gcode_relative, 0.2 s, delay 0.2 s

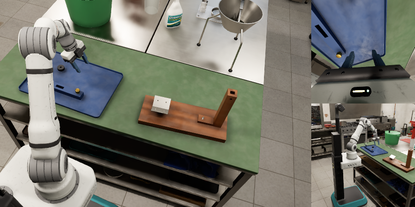R 587 206 114, 10 -30 -95, 98 -14 14, 54. Base. Camera -198 -409 1124, 58 16 -80, 38 -92 10

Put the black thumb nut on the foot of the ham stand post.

G91 G1 X3.1 Y48.9 Z-7.2 A-3.6 B3.0 C3.9 S53.8
